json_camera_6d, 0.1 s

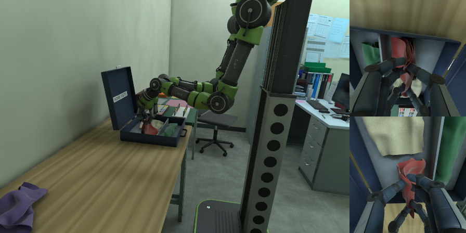R -153 5 1326, -10 97 22, 98 13 -14, 0, tips 0 -11 145, 12 5 145, -12 4 147. L -168 30 1247, -6 91 41, -99 -12 12, 0, tips 0 5 143, 12 -11 142, -12 -5 148. Base. Camera 1356, 5 -95 -31
{"right": {"position": [-0.153, 0.005, 1.326], "rotation": [0.161, -0.201, 0.966, 0.982, 0.128, -0.137], "gripper": 0.000, "thumb": [0.000, -0.011, 0.145], "index": [0.012, 0.005, 0.145], "middle": [-0.012, 0.004, 0.147]}, "left": {"position": [-0.168, 0.030, 1.247], "rotation": [-0.158, 0.395, -0.905, -0.985, -0.121, 0.120], "gripper": 0.000, "thumb": [0.000, 0.005, 0.143], "index": [0.012, -0.011, 0.142], "middle": [-0.012, -0.005, 0.148]}, "base": [0.000, 0.000, 0.000]}

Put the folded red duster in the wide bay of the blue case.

{"right": {"position": [-0.167, 0.015, 1.332], "rotation": [0.163, -0.199, 0.966, 0.983, 0.119, -0.141], "gripper": 0.000, "thumb": [0.000, 0.018, 0.127], "index": [0.012, -0.014, 0.134], "middle": [-0.012, -0.023, 0.132]}, "left": {"position": [-0.181, 0.040, 1.253], "rotation": [-0.157, 0.394, -0.905, -0.986, -0.112, 0.123], "gripper": 0.000, "thumb": [0.000, -0.021, 0.127], "index": [0.012, -0.004, 0.139], "middle": [-0.012, 0.023, 0.132]}, "base": [0.000, 0.000, 0.000]}
